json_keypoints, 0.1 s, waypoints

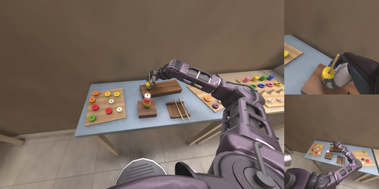R 546 -152 946, 0 38 -93, 100 1 0, 31, tips 13 17 105, 20 60 106, 6 60 105, -8 35 50, -18 34 45. Base. Camera 127 -18 1350, 64 -13 -76, -20 -98 0
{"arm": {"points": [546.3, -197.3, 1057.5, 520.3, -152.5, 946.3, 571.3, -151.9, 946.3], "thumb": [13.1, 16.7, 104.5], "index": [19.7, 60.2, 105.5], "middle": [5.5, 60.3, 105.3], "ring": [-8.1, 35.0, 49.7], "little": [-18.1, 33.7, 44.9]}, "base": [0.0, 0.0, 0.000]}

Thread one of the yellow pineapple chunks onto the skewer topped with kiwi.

{"arm": {"points": [546.2, -196.4, 1058.2, 518.3, -152.3, 946.6, 574.2, -151.6, 947.0], "thumb": [13.0, 13.3, 104.5], "index": [19.8, 63.4, 105.3], "middle": [5.6, 63.4, 105.3], "ring": [-8.1, 35.1, 49.6], "little": [-18.0, 33.7, 44.8]}, "base": [0.1, 0.2, 0.000]}
